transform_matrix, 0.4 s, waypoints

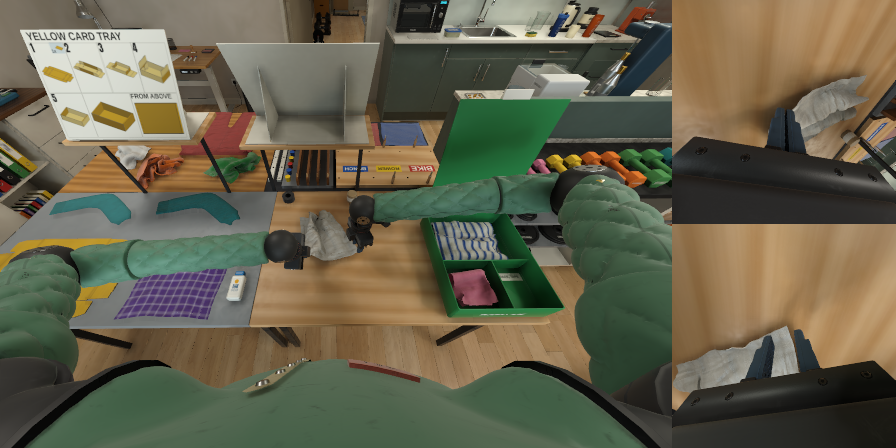R 587 -80 48, 2 1 -100, -94 -35 -2, 29. L 537 115 71, 41 -15 -90, 91 -4 42, 2. Base. Head 0 52. Camera 139 1 763, 61 0 -79, 0 -100 0
right matrix: 0.353 -0.935 0.022 0.587 -0.936 -0.353 0.007 -0.080 0.002 -0.023 -1.000 0.048; gripper: 0.029
left matrix: 0.098 0.909 0.406 0.537 0.987 -0.038 -0.154 0.115 -0.124 0.416 -0.901 0.071; gripper: 0.002
base: 0.000 0.000 0.000
head: 0.002 0.906

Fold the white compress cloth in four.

right matrix: 0.375 -0.927 0.028 0.588 -0.927 -0.375 0.010 -0.073 0.001 -0.030 -1.000 0.044
left matrix: 0.098 0.908 0.407 0.537 0.988 -0.038 -0.153 0.115 -0.123 0.417 -0.901 0.070; gripper: 0.003
head: 0.000 0.905
